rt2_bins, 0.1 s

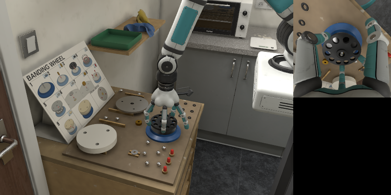R 466 102 917, 0 0 -100, 34 94 1, 101, tips 0 -60 147, 89 -29 145, 34 47 147, -34 47 147, -89 -29 145. Base. Camera 231 990 1562, 28 -81 -51, -94 -34 2

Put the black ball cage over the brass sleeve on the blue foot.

0 128 128 128 128 128 128 116 128 128 128 128 128 128 128 128 128 128 128 128 128 128 128 128 128 128
